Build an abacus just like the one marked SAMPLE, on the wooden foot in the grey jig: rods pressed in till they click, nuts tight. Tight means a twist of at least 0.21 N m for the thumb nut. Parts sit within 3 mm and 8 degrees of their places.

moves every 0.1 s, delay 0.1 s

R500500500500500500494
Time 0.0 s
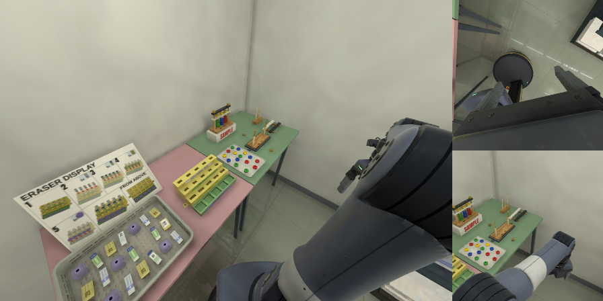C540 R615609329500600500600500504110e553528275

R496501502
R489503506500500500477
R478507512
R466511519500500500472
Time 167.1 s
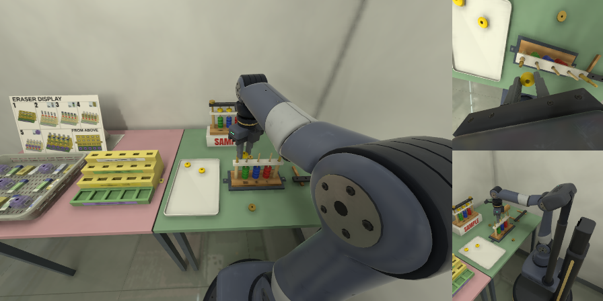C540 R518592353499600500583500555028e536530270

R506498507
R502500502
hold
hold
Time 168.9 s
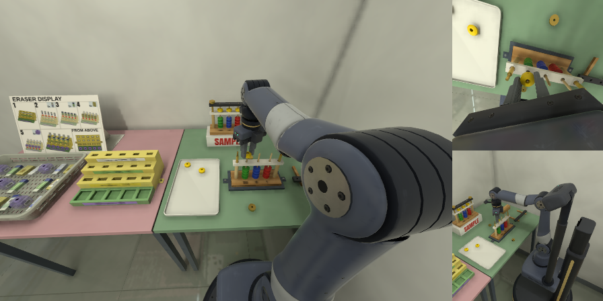C540 R521599357500600500585500553028e535530274

R501513500500500500510
R500507499500500500507
hold
hold
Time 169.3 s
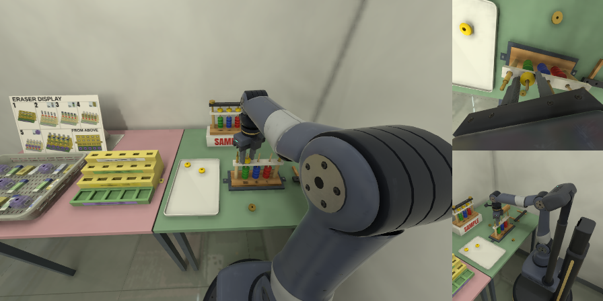C540 R521605357500600500585501553035e535531275

R501499500
hold
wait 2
R500493500
R500485500
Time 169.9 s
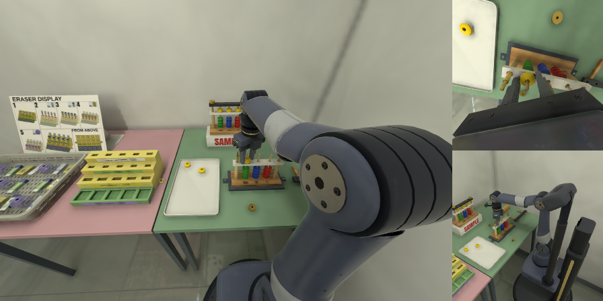C540 R521605357500600500585500553035e535531275

R500473500
R498464500
R493459501
R487460503
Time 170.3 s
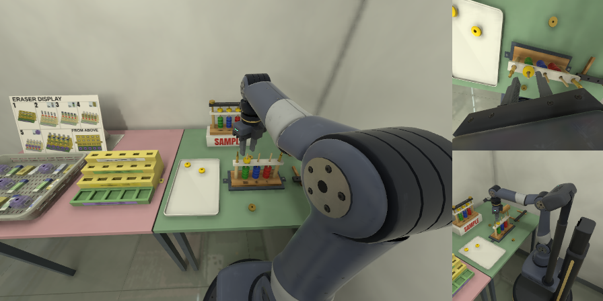C540 R520592358500600500585500553035e535530274

R480472505
R473487506
R467508508500500500500
R464525509
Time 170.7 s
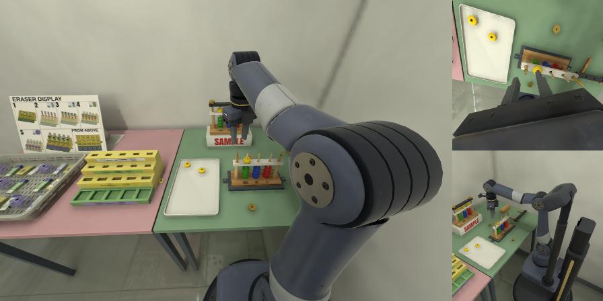C540 R510582360500600500585500553035e533531278

R465535508
R466538508500500500503
R467539508
R468538508
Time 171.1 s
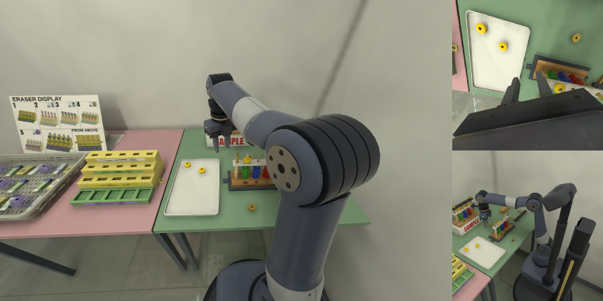C540 R495597364501600500585500553038e528533285

R468537507501500501500
R468538507
R470536507
R472533507
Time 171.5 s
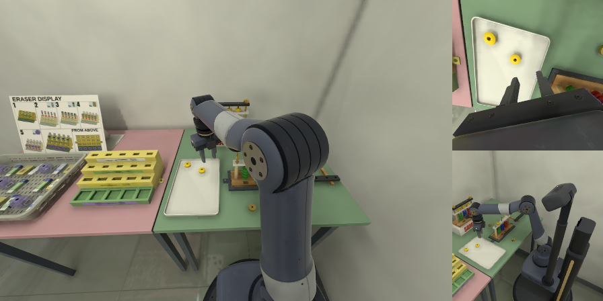C540 R481614367500600500585500553038e521537293

R479523505
R488514503
R495506501
hold
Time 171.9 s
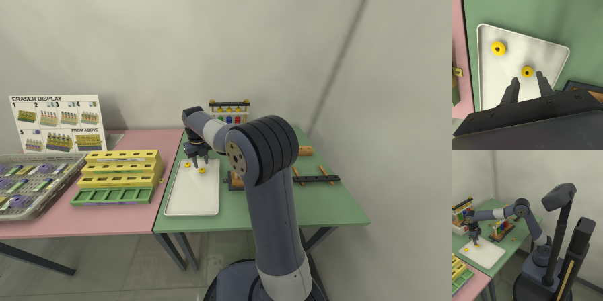C541 R472623368500600500585500553038e514541297

hold
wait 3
R502498499
hold
hold
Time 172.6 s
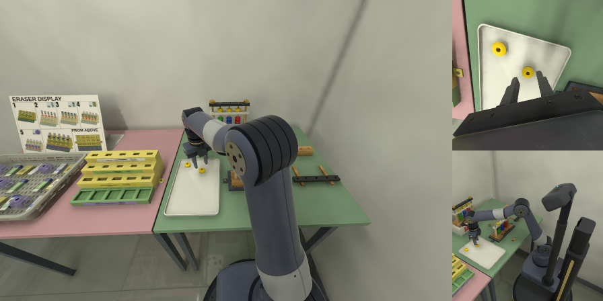C541 R472623368500600500585500553038e514541297

hold
R501506500
R501512500
R501518500
R501520500
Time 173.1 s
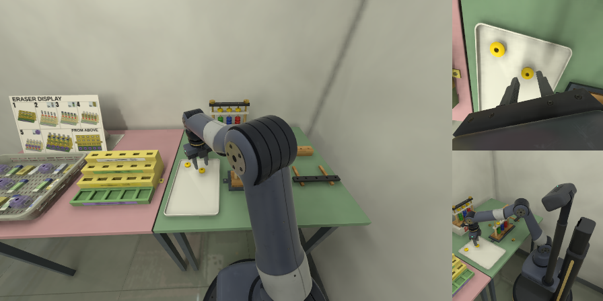C541 R472626368500600500585500553038e514542298

R501517500
R501510499
R501504499
hold
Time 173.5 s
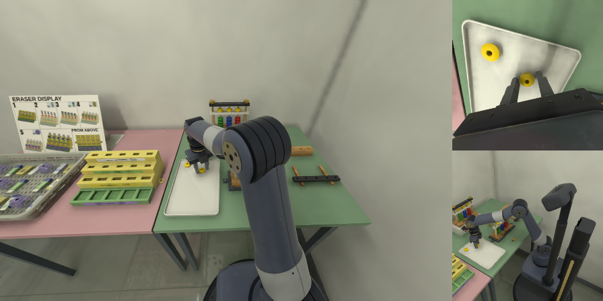C541 R472633368500600500585500553038e513543300

hold
R501499499500500500487
hold
hold
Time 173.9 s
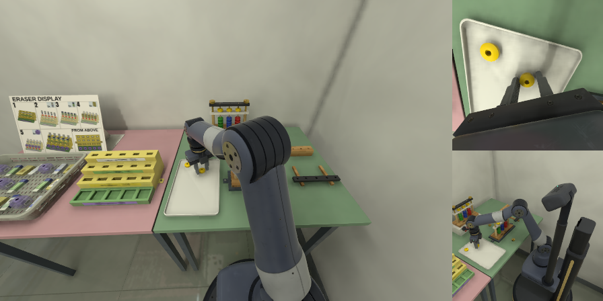C541 R472634368500600500585500553037e513543300

hold
hold
R501499500500500500496
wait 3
R500493499
R502485499
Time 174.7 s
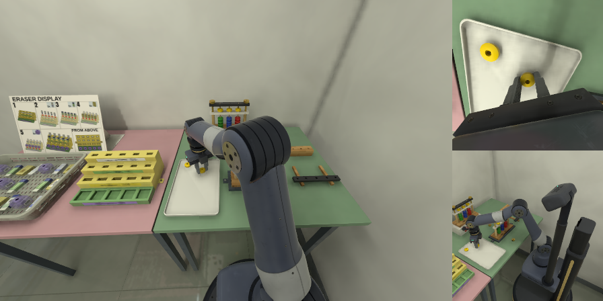C541 R472633368500600500585500553029e513543300

R510474500
R519467502
R529465503
R537465504
